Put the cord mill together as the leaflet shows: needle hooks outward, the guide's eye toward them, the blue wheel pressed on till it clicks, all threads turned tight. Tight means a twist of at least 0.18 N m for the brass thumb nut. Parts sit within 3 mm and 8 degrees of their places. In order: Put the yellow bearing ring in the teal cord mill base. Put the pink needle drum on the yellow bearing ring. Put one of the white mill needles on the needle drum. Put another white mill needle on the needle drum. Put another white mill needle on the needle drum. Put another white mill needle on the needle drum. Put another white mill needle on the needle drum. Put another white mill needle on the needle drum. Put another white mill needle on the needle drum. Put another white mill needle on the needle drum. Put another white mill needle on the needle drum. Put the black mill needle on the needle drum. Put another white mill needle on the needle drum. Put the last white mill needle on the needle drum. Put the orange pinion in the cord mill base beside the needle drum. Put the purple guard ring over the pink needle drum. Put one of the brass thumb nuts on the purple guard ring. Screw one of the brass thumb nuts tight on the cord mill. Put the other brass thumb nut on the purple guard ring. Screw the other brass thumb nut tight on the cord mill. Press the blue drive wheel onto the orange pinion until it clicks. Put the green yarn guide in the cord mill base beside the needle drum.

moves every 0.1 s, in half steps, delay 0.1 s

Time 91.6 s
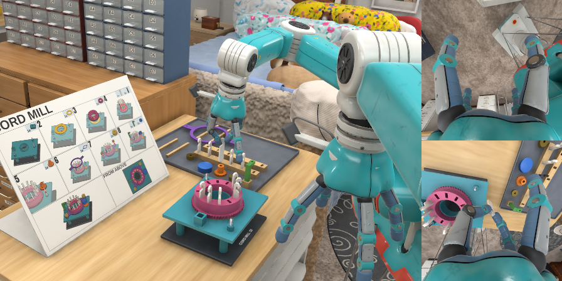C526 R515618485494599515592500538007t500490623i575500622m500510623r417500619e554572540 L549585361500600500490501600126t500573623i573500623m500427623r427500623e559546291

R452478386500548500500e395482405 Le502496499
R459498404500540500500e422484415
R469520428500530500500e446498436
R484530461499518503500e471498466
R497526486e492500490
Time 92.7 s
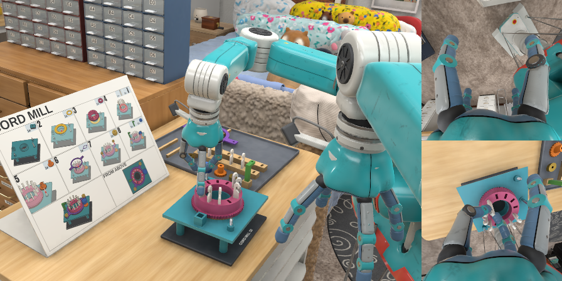C526 R505622462499599517600500506007t500490623i575500622m500510623r417500619e535570520 L549585361501600500490500600126t500573623i573500623m500427623r427500623e559545291

hold
R504504499499500498500
R503510497501502497500
R501518497
R502522499
R503524501
R503522501
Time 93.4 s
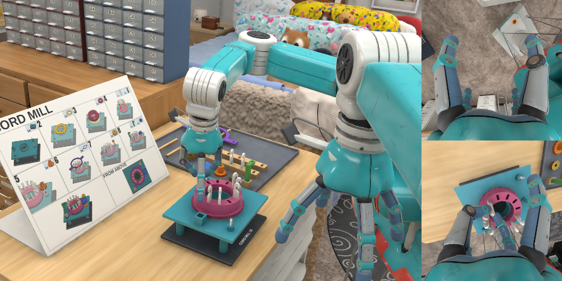C526 R505627462500599517600499505007t500490623i575500622m500510623r417500619e534572519 L549585361501600500490500600126t500573623i573500623m500427623r427500623e559545291

R502512499
R502502499
hold
hold
hold
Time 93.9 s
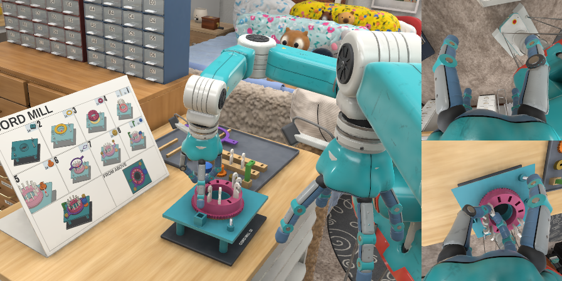C526 R505629462500599517600499505009t500489623i575500622m500511623r417500619e534573519 L549585361501600500490500600126t500573623i573500623m500427623r427500623e559545291

Rt500509495m500488493
Rt500503499m500496498
Rt500499500m500501500
Rt500498500m500502500
Rt500497500m500503500
Rt500496500m500504500
Rt500492500i510500495m500507500r494500496
Rt500494500i514500492r490500493
Ri514500492
Ri511500492r493500494
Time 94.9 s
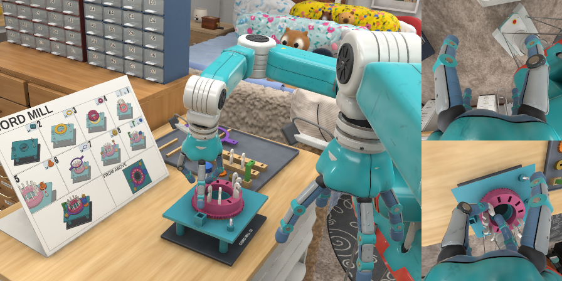C526 R505629462500599517600499505023t500481623i585500617m500518623r411500615e534574519 L549585361501600500490500600126t500573623i573500623m500427623r427500623e559545291

R501494502i509500493r495500495
R501480502r497500497
R503462503500498500500r494500495
R511442517500492500500i502500498
R519436537500484500500
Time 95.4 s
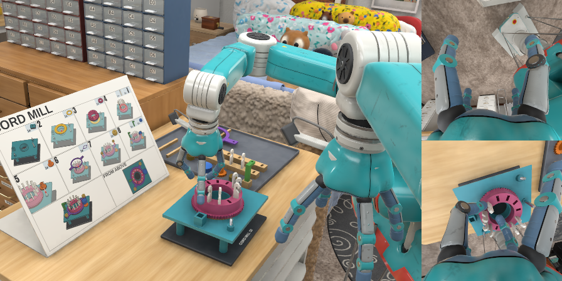C526 R506624462500599517600499506025t500481623i595500609m500519623r407500612e536570521 L549585361501600500490500600126t500573623i573500623m500427623r427500623e559545291

R535456570498472501500r498500498
R548484597498460501500
R556502613500452500500
R559512619500450500500
R557514619500450500500
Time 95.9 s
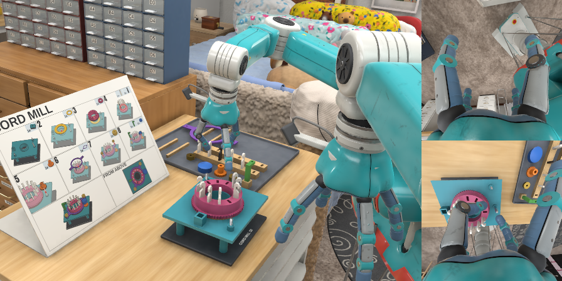C526 R516618486494599515592500539025t500481623i596500609m500519623r404500609e561563543 L549585361501600500490500600126t500573623i573500623m500427623r427500623e559545291

R557514619499450498500
R557516619499450498500
R555520614500452500500
R549534599502458499500
R539550579502466499500e566476493
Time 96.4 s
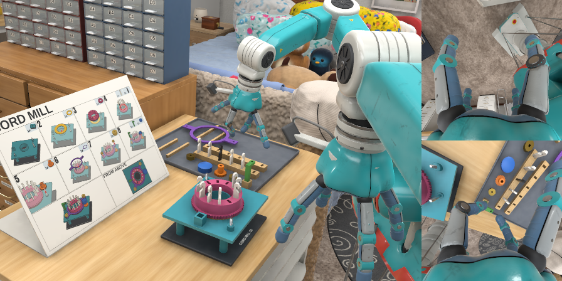C526 R530624517488599510566500576025t500481623i596500609m500519623r404500609e598550549 L550585361501600500490500600126t500573623i573500623m500427623r427500623e559545291

R524562553500478500500e525498498
R511566528500488500500
R506554510
R503536503
R502518499
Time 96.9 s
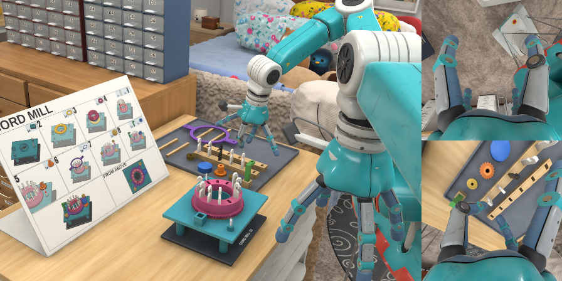C526 R535640527488599508554500584025t500481623i596500609m500519623r404500609e599551549 L549585361501600500490500600126t500573623i573500623m500427623r427500623e559545291

hold
R500498500
hold
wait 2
R500510500t500505500m500495500
R500520500501500502500
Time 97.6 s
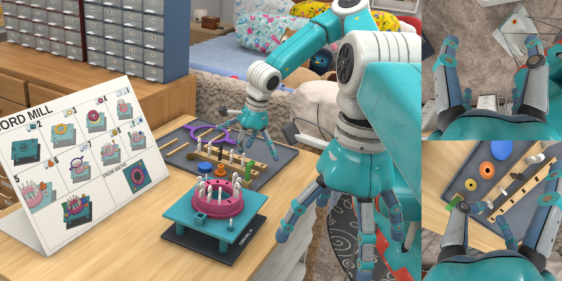C526 R535642527487599508554500584025t500481623i596500608m500519623r404500609e597551550 L549585361500600500490500600126t500573623i573500623m500427623r427500623e559545291

R498522501t500505500m500495500
R500520500t500505500m500494500
R500512500t500505500m500495500
R500504500t500505500m500494500
R501500502t500505500m500494500
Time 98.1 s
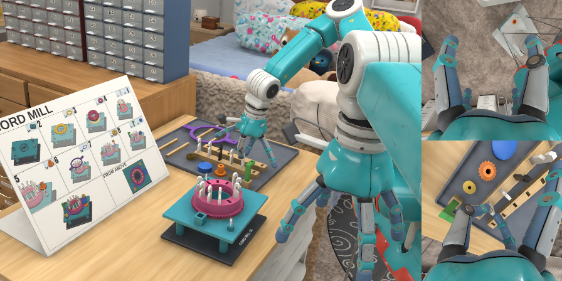C526 R534647527487599509554500584010t500489623i596500609m500512624r404500609e595553550 L549585361500600500490500600126t500573623i573500623m500427623r427500623e559545291

R503496501t500502498m500495497
R502482499t500506496i497500503m500488493r503500503
R500464496500502500500t500510493i495500504m500483488r505500504
R496444489500508500500t500511493i495500504m500484490r505500504
R490432476500516500500t500512494i495500504r505500504
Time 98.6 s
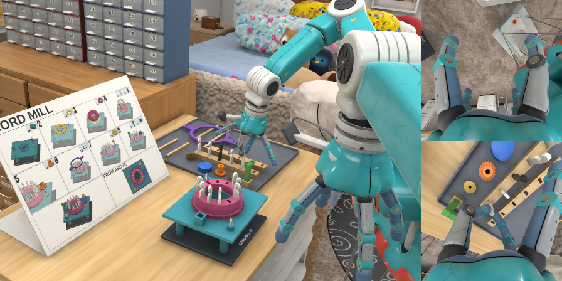C526 R534642527487599509555500583007t500489623i593500611m500510623r407500611e597551550 L549585361501600500490500600126t500573623i573500623m500427623r427500623e559545291

R478432451498534501500i495500504r505500504
R463436424498552501500i495500504r505500504
R451448401498568501500i494500504r506500504
R445456386500578500500i494500504r506500504
R442460383500584500500i494500504r505500503e345552463
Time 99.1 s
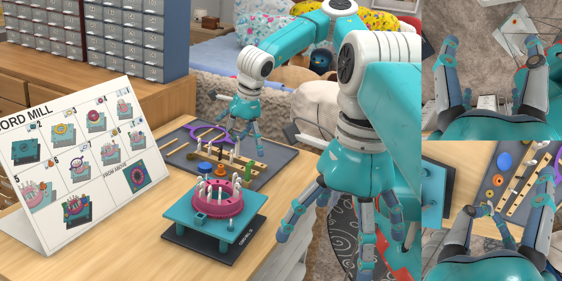C526 R525626508491599513586501551007t500490623i586500617m500510623r414500617e577559549 L549585361500600500490500600126t500573623i573500623m500427623r427500623e559545291

R441460381498584501500i494500503r505500503e349540440
R444460382500584500500e362524424
R447464384500582500500
R452482397501574502500t500512493i497500501r502500501
R462506416501560502500i496500502r502500501
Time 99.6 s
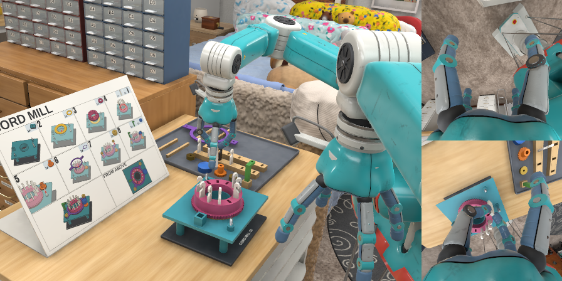C526 R510616476503599516597500477007t500490623i579500620m500510623r419500620e542566528 L549585361500600500490500600126t500573623i573500623m500427623r427500623e559545291

R479522453499536503500
R493526483498514501500
R500518500
hold
hold
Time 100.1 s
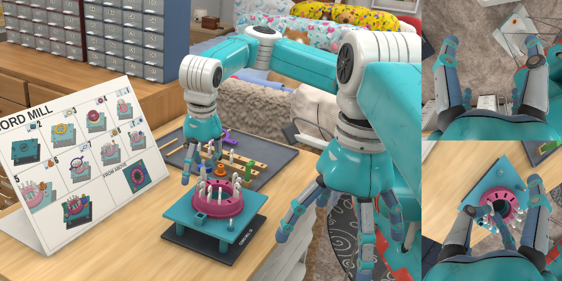C526 R506622467507599515590500456007t500490623i575500622m500510623r421500621e537569523 L549585361500600500490500600126t500573623i573500623m500427623r427500623e559545291

hold
hold
R502498499
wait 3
R502500499503500503500
R504504499506500504500
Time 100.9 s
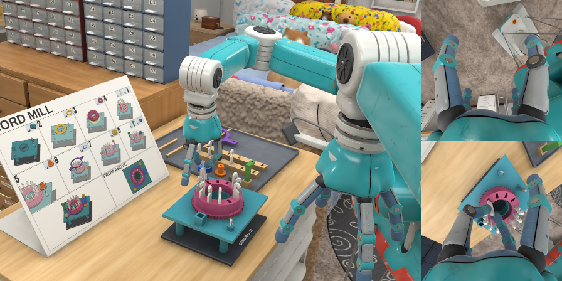C526 R506622467506599515590501456007t500490623i575500622m500510623r421500621e537570523 L549585361501600500490500600126t500573623i573500623m500427623r427500623e559546291

R504506499506500504500
R502510499
R502516499m500485492r501500500
R502522499
R503522501
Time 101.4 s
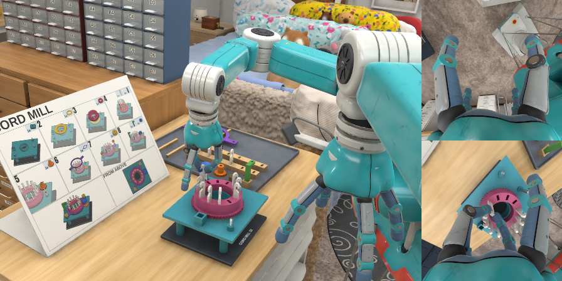C526 R506626467504598518590505456007t500490623i575500622m500510623r422500621e537571522 L549585361501600500490500600126t500573623i573500623m500427623r427500623e559546291

R501520502r503500501
R500510500
R502502499
hold
hold
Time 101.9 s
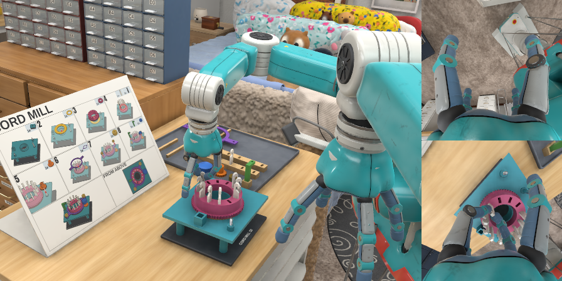C526 R506629467504598518590505456007t500490623i575500622m500511623r425500622e537573522 L549585361500600500490500600126t500573623i573500623m500427623r427500623e559545291

Rt500508495m500488494
Rt500503498m500496498
Rt500499500m500501500
Rt500498500m500502500
Rt500497500m500503500
Rt500496500m500504500
Rt500492500i510500495m500507500r490500495
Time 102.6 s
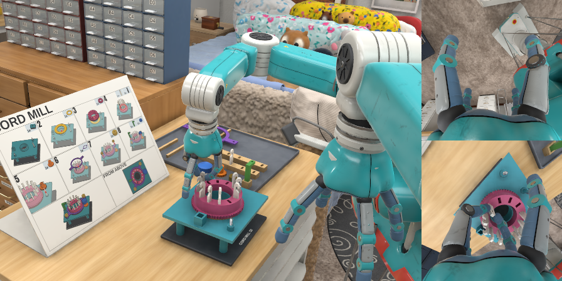C526 R506629467504598518590504456013t500487623i575500622m500514623r425500622e537573522 L549585361501600500490500600126t500573623i573500623m500427623r427500623e559546291

Rt500494500i512500494r488500494
Ri512500493r485500491
Ri510500493r489500492
R500494500r491500493
R501480502r493500495
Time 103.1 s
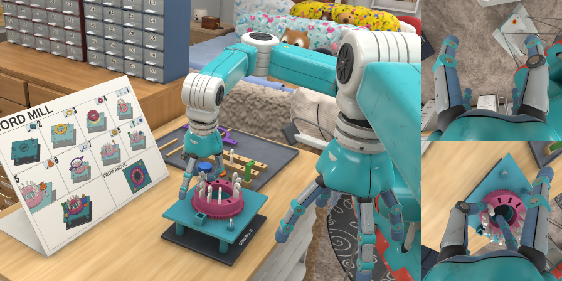C526 R506629467504598518590504456025t500481623i588500616m500519623r408500612e537573522 L549585361501600500490500600126t500573623i573500623m500427623r427500623e559546291

R504462505500498500500i505500496
R510444520500486500500i505500496
R517440543500472500500i504500497
R527466578499452498500r499500499
R536498604499434498500i503500497
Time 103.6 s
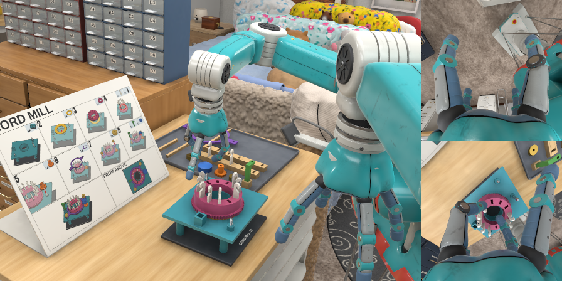C526 R509618477501598518597504476025t500481623i592500613m500520623r405500610e544567531 L549585361501600500490500600126t500573623i573500623m500427623r427500623e559546291

R542522619499424498500i503500497r498500498
R542528621499422498500i503500497
R542530621501422497500i502500498
R542530621501420497500
R541530624501420497500
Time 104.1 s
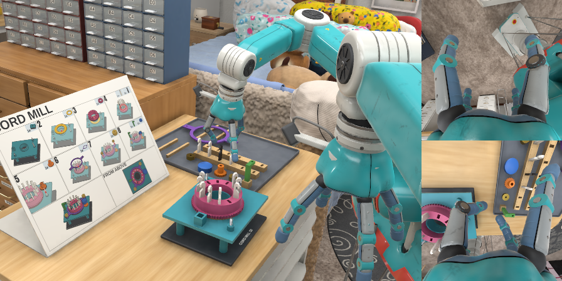C526 R520626509491599514589502546025t500481623i591500613m500520623r405500610e578560549 L549585361501600500490500600126t500573623i573500623m500427623r427500623e559546291

R540532620501422497500
R533544599501436497500i504500497
R525554572501452497500
R512548540502472499500
R504532516i503500497
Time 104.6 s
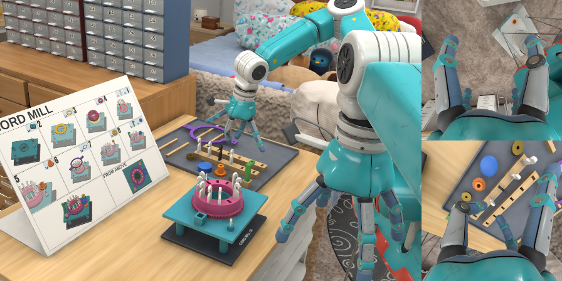C526 R527639532487599508555500584025t500481623i593500611m500520623r405500610e595552550 L549585361501600500490500600126t500573623i573500623m500427623r427500623e559546291

R503516501i503500497
R502504499500500500500i503500497
Ri502500498
hold
hold
R500510500t500504501i504500496m500494500
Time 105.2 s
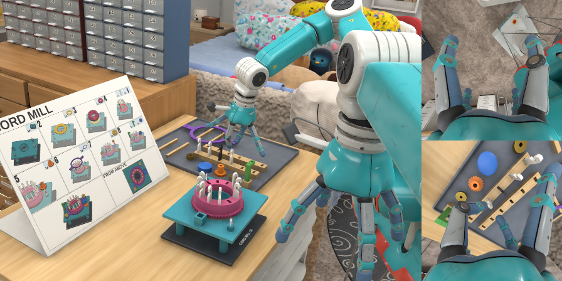C526 R527641532487599508554500584025t500481623i592500612m500520623r405500610e594553550 L549585361500600500490500600126t500573623i573500623m500427623r427500623e559546291

R499522498
R501526497t500505500
R502522499t500506500m500494500
R503514501502500499500t500506500m500494500
R500506500t500505500m500494500
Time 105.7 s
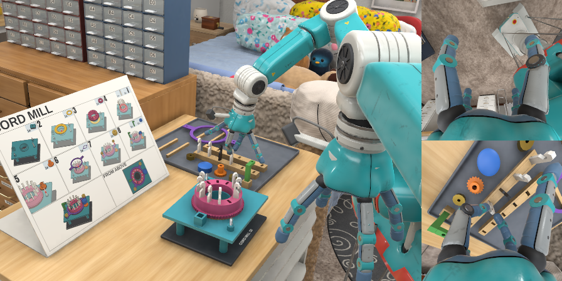C526 R527647532487599509554500584011t500488624i592500612m500512624r405500610e591555551 L549585361500600500490500600126t500573623i573500623m500427623r427500623e559546291

Rt500504499m500493499
R500494500t500504497i503500497m500493496r499500499
R502480499t500508495i501500499m500487492r501500501
R500462496498502501500t500512493i498500502m500483488r504500504
R497442486500512500500i496500503r506500505
